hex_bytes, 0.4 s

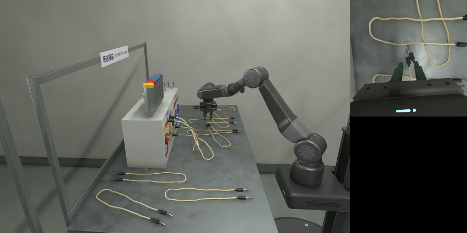R 198 616 1560, 0 98 21, 100 -1 1, 30. Base. Camera 686, -2 36 93, 100 5 0

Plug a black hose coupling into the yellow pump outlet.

6CA7F88BD829B1E764CDC800800800
